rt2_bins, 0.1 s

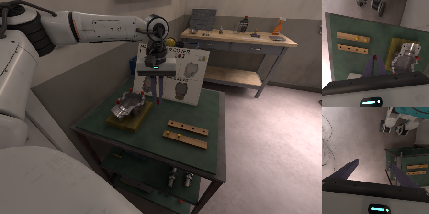R 401 -263 1172, 0 0 -100, 0 100 0, 128. L 487 298 1030, 1 -1 -100, -53 85 -1, 11. Base. Head 34 41. Camera 140 48 1359, 63 43 -65, 56 -83 0

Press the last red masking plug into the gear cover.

0 128 128 128 128 128 128 0 122 145 127 128 128 128 254 128 128 128 128 128
